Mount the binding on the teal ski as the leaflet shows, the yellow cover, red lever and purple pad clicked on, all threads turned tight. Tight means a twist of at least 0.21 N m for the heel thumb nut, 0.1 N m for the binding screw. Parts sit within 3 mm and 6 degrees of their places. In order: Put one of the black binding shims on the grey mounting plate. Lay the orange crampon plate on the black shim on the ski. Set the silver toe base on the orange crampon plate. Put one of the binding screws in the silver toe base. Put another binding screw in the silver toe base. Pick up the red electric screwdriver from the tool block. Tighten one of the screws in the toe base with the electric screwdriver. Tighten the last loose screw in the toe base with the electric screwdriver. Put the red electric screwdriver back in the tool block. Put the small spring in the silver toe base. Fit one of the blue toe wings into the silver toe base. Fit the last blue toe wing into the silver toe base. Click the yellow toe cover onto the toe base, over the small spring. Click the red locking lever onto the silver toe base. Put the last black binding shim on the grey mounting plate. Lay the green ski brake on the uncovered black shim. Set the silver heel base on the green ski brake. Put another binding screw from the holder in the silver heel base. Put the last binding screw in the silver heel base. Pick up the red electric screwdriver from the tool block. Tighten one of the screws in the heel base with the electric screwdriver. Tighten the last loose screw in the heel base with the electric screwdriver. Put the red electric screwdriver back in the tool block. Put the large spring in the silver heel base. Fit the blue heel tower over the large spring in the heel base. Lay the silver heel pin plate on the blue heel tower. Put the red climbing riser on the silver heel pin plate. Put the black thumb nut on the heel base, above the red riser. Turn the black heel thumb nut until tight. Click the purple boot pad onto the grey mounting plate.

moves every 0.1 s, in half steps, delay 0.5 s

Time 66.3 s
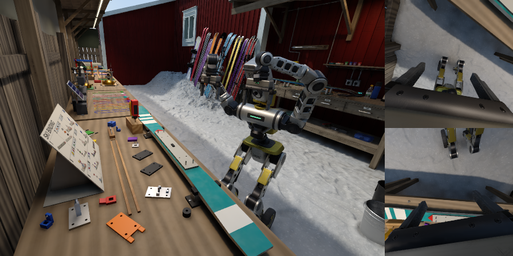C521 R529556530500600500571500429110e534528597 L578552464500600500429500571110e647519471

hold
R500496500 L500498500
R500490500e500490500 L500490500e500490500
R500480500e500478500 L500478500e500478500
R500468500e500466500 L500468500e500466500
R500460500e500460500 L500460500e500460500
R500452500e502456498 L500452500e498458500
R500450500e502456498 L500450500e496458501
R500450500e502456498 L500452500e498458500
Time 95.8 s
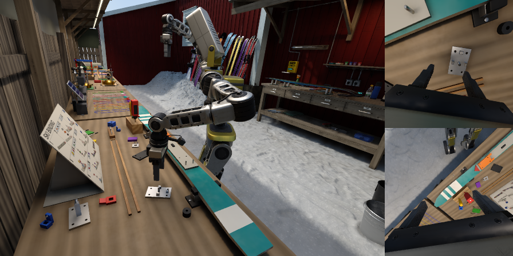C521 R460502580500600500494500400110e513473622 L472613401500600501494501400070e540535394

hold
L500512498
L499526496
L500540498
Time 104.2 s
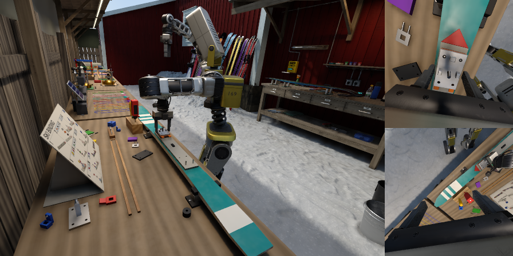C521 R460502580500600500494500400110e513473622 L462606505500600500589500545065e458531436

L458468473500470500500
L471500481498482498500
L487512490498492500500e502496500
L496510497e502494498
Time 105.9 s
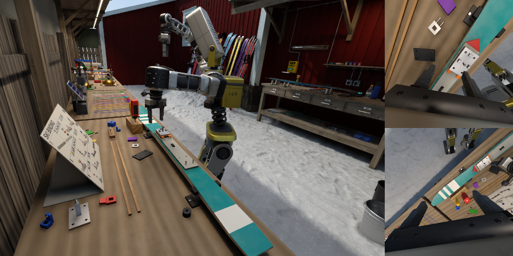C521 R456502575500600500500500400110e507473620 L454588494500600500568501574065e469521424

B500500579
L502500500 B500500579
R500500500 B500500577
B500500573
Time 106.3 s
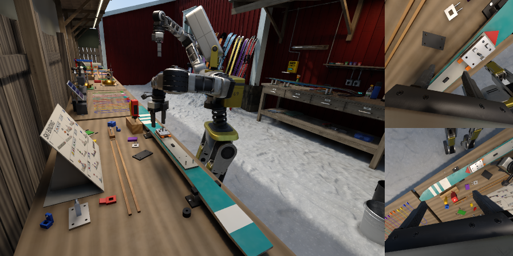C521 R448502559500600500518500402110e490473612 L461587478500600500553500585065e487521412

B500500567
B500500560
B500500552
L498500502 B500500542
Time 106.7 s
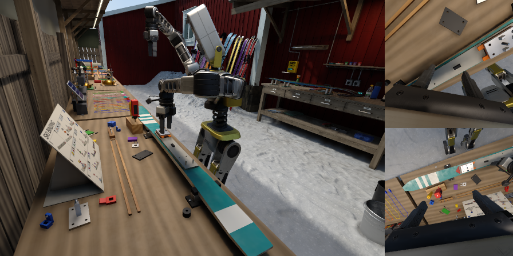C521 R442502536500600500540500409110e470473597 L473588460500600500531500595065e515521402

R498500502 B500500531
B500500519
hold
R500500502 L498500500500502500500
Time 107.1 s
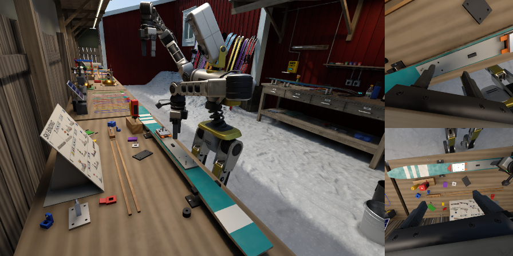C521 R441502515500600500558500419110e457473581 L487588448500600500511500599065e540521399

hold
hold
hold
R492512503500506500460e488512504
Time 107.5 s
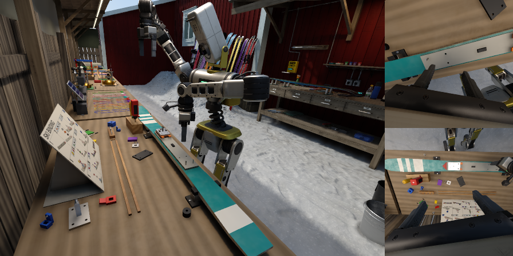C521 R442502505500600500566500425110e451473572 L495588443500600500502500600065e551521400

R481526507500512500460e475522507
R463554511500524500460e462538515
R451578512500538500460e459548523
R442598516500548500460e459556527
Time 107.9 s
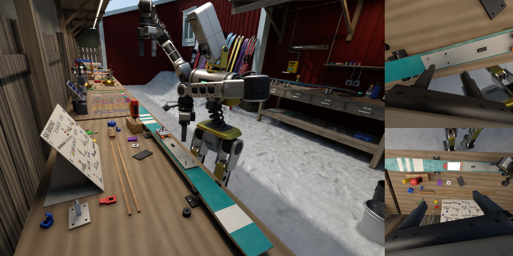C521 R442502506500600500566500425110e451473572 L494588443500600500502500600065e551521400

R438606518500556500483e459560527
R436610518500560500500
R438610518500562500500e469562522
R440608518500562500500
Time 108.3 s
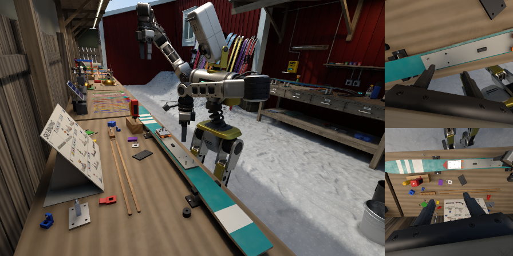C521 R437510507500600500555500417054e444481576 L494587443500600500502500600065e551521400

R440606516500564500500e476556515
R440604516500564502500e475560513
R438606516500564502500e477562509
R438606518500564500500e481562507
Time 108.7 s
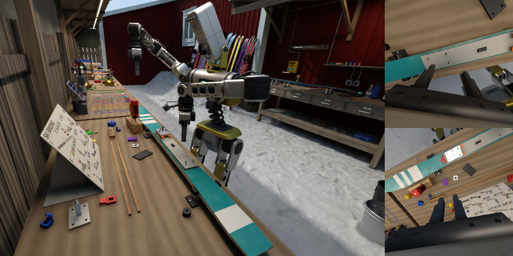C521 R425530511500600500522500403021e438490580 L494587443500600500502500600065e551521400

R440604518500564500500e484552502
R438604516498564502500e488544500
R438606516498562502500e487542492
R436610518500560500500
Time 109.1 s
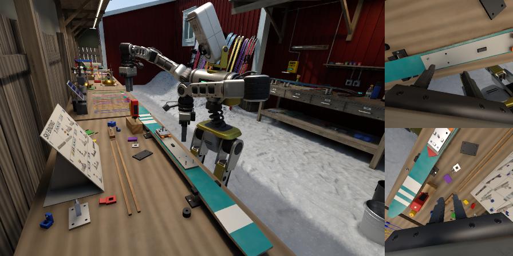C521 R410556515500600500470500405021e431506584 L494587443500600500502500600065e551521400

R436608516500558500500
R440600516500552502500
R445586515500544502500
R459560509498530502500
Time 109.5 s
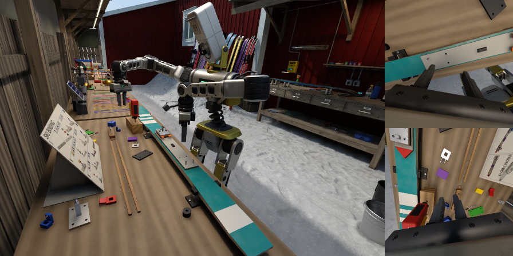C521 R399576518500600500434500425021e429514583 L494587443500600500502500600065e551521400

R472536504498518500500
R486516502
hold
hold
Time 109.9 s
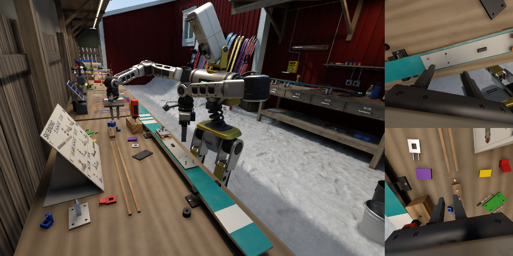C521 R384601523500600501407501463021e424524576 L494588443500600500502500600065e551521400

hold
R498510496
R497524494
R498542496
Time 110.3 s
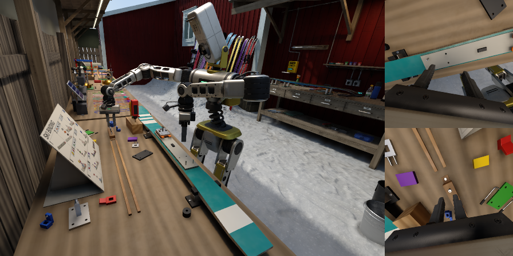C521 R379609524501600500403501475021e424527574 L494588443500600500502500600065e551521400

R498550498500500502500
R500546498
R500532500
R500516500
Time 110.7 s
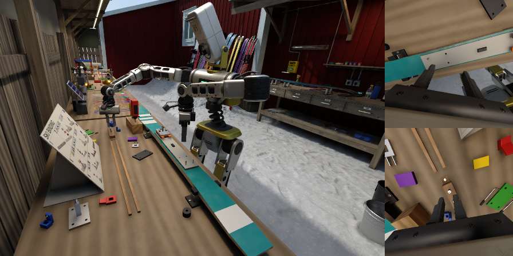C521 R379610524500600500403500474021e423527573 L494587443500600500502500600065e551521400

hold
hold
R500500500500500500479
hold
